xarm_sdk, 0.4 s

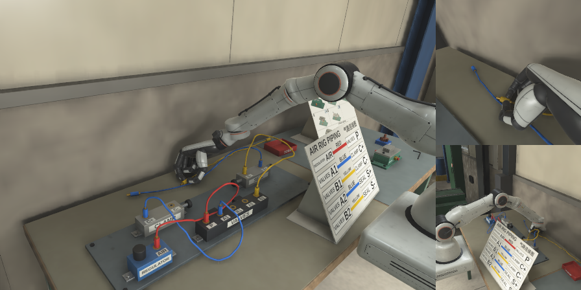R 818 226 0, -15 49 -86, 96 27 -1, 0, tips 26 44 155, 27 72 157, 7 57 91, -14 59 85, -30 57 77. Base. Camera 2 839 627, 66 -63 -42, -67 -74 5
arm.set_servo_cartesian([817.5, 226.3, 0.3, -179.3, -30.9, 105.4])
arm.set_gripper_position(0)
arm.move_thumb(26.4, 44.1, 154.6)
arm.move_index(26.7, 72.2, 157.0)
arm.move_middle(7.5, 57.5, 90.9)
arm.move_ring(-13.7, 58.9, 85.4)
arm.move_little(-30.5, 56.9, 76.9)
base.move(0.0, 0.0, 0.0)

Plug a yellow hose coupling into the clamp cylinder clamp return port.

arm.set_servo_cartesian([816.0, 229.4, 31.6, -182.7, -30.0, 109.2])
arm.move_thumb(25.6, 59.9, 149.5)
arm.move_index(29.8, 59.1, 148.9)
arm.move_middle(7.3, 58.1, 91.7)
arm.move_ring(-13.9, 58.2, 85.9)
arm.move_little(-30.1, 56.9, 76.7)
base.move(0.0, -0.1, 0.0)
